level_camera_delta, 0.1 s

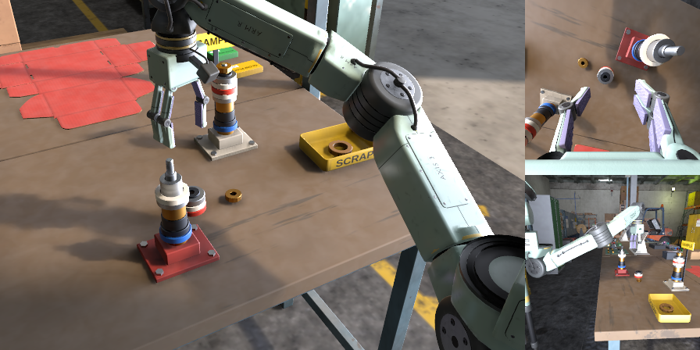R -128 481 810, 0 100 0, -67 0 -74, 71. Camera 687, 1 58 81, 100 -2 0

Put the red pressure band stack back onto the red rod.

R502552521501500500500
